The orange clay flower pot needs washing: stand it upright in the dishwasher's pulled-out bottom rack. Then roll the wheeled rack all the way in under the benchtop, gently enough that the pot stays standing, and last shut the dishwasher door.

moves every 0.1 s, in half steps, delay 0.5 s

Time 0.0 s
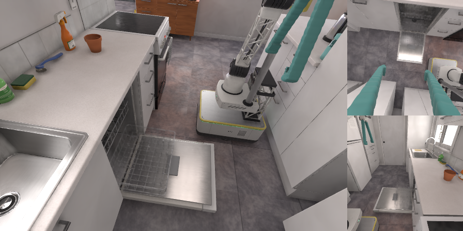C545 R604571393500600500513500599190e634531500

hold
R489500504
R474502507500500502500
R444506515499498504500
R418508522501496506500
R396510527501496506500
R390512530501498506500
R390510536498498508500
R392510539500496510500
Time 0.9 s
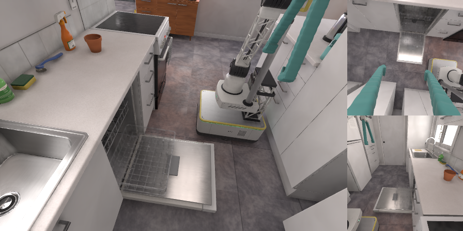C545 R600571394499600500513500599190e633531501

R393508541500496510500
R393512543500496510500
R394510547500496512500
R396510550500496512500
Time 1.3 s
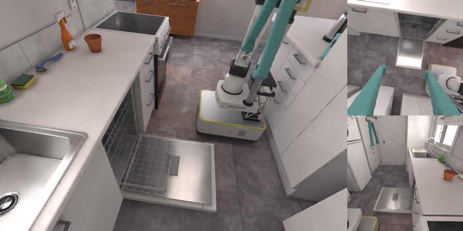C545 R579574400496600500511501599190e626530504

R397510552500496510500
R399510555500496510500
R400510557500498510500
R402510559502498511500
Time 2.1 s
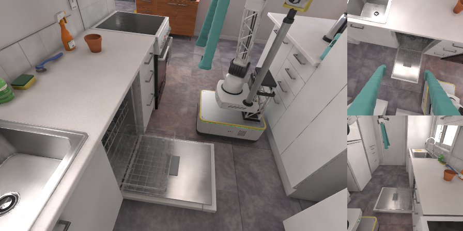C545 R532579421486599498504502600190e613525521

R410512571502498511500
R413510574502496511500
R417508577502496511500
R416508581500498510500
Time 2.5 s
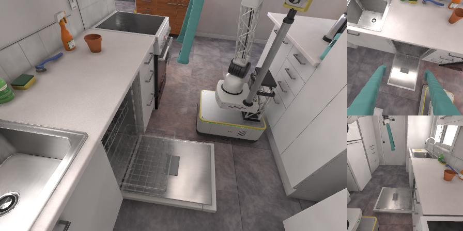C545 R512581435480598498501503600190e609522530

R416510579500498510500
R416512579502496511500
R418510579502496509500
R418510579502498509500
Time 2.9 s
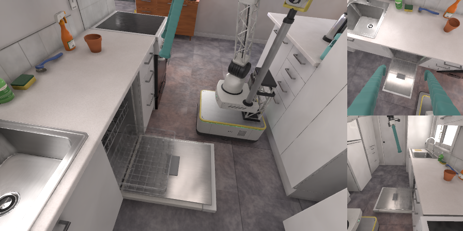C545 R493584450476597497498502600190e606520539

R416510579502498511500
R418510579502498511500
R418510581502498511500
R416512579502498509500
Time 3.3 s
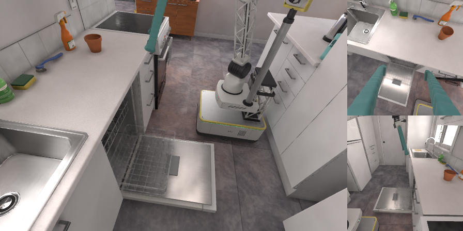C545 R475587467471596496495503600190e604519547

R416512579502496509500
R416512579500496510500
R418508581500498510500
R418510581502498511500
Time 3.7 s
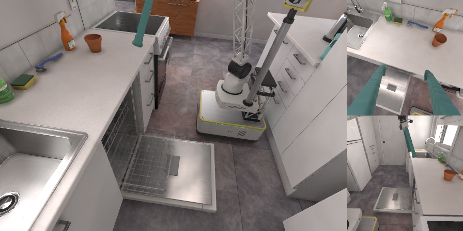C545 R458589483466594495493502600190e600518554

R416512579502498509500
R416510579502498509500
R414512578502498511500
R418512579502498511500
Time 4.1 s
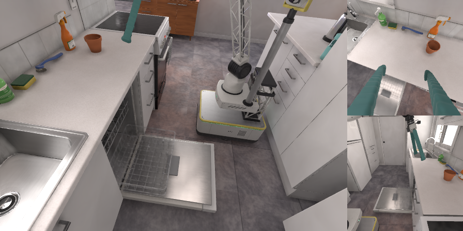C545 R440591500462592494490503599190e594519560

R418510579502498511500
R415516576502498509500
R413520574502498509500
R412526571500498508500
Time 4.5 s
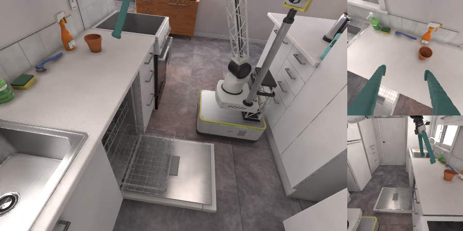C545 R422594517458590493488502599190e586522565

R413534564500498508500
R414540558
R427538544
R449532530
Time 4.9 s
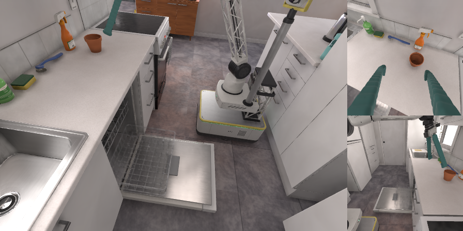C545 R405597533454588492485501599190e576526571

R474514515
R491506506
hold
hold
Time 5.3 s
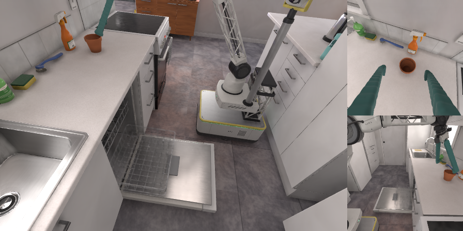C545 R387605545452587491484501599190e563533575

hold
R494508499500500500460
R489518496500500500460
R477534493500500500460
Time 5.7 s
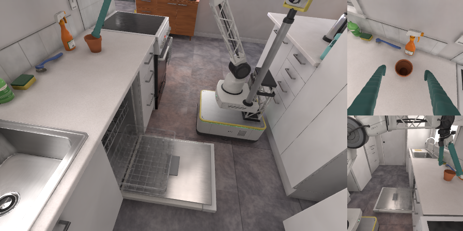C545 R384607547451587492484500599190e561535575

R471542492
R465552491
R465550491500500502460
R473538492500500502460
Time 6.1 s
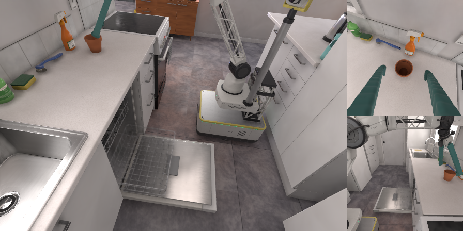C545 R382609546451587492484500599190e560535575

R484526497500498500460
R492512498500498500460
R498502500500500502460
R500498500500500502460
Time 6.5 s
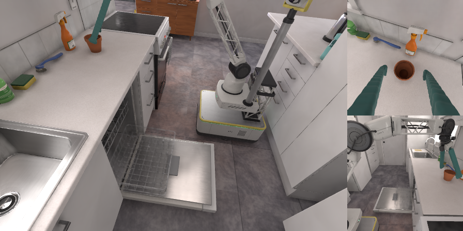C545 R376619544451587492484500599169e554540573

R500498500500500500460
hold
hold
R502500502
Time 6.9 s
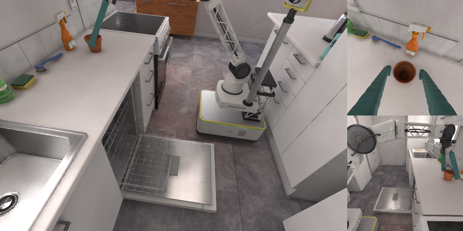C545 R373623544451587492484500599133e552542573

hold
hold
R500498500
R500486500
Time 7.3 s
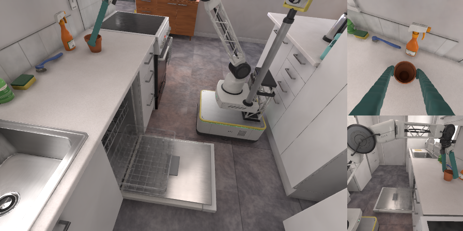C545 R373622544451587492484500599109e552542573

R500468498
R510438490
R523420476
R547428453500494502500
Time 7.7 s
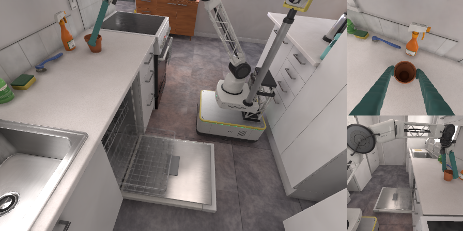C545 R374622544451587492484500599107e552541573

R566456430500488502500
R578478418500486502500
R583492417500486498500
R583498417499486496500
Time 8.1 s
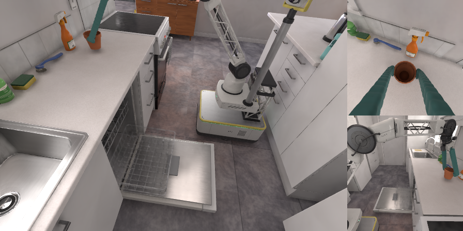C545 R376612542451587492484500599107e552541572

R581498417499488496500
R583496417498488498500
R583496415498486498500
R583498417498486498500
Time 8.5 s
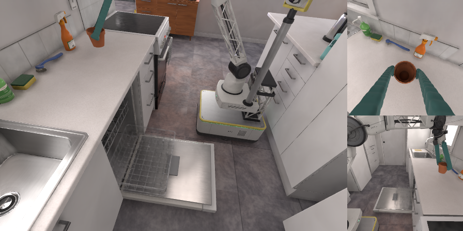C545 R391606526450586488475499597107e567532568

R581498417498486498500
R581496417498486498500
R580498419499488496500
R581498417498488498500
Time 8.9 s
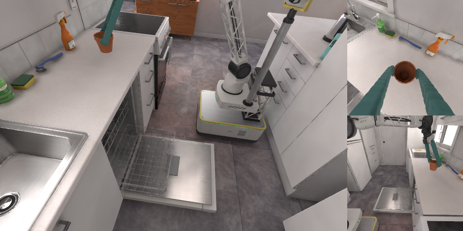C545 R408606508452586484467499594107e581525565

R583498417498486498500
R583496417498486498500
R582498419498486498500
R581500417498486498500
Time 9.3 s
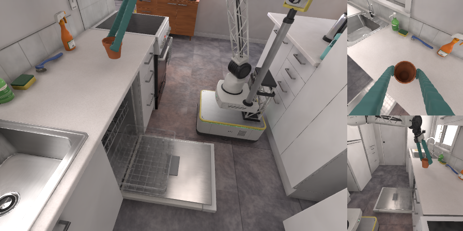C545 R425606490454586480459499591107e592520562

R581496417498486498500
R581498417498486498500
R581498417498486498500
R581496417498488498500
